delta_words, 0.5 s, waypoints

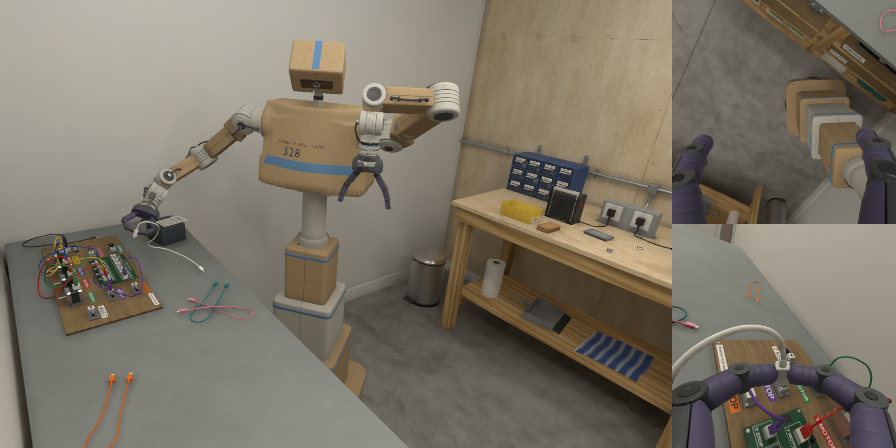R -644 631 1348, 3 28 -96, -92 -37 -14, 6, tips 0 -13 130, 0 10 130. L 113 435 1249, 0 100 0, -96 0 29, 126, tips 0 75 146, 0 -74 147. Base. Camera 814, 2 38 92, 100 -6 0

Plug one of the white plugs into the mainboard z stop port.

R left 54 down 42 near 4 tipnear 4 cw 33 tipright 11 close 6t500517489i500475481 L right 0 tipaway 0
